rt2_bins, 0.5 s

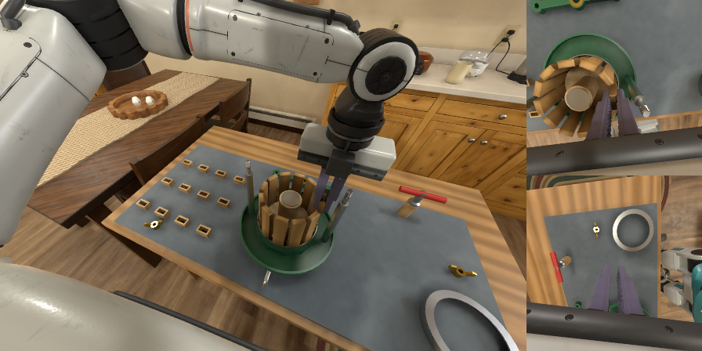R 380 -330 313, 0 0 -100, -93 36 0, 12. L 402 -29 201, 0 0 -100, -10 -99 0, 10. Base. Head 17 46. Camera 147 24 520, 67 21 -72, 29 -96 0

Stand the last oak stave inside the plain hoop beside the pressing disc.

0 128 128 128 128 128 128 232 128 128 119 128 128 128 255 128 128 128 128 128
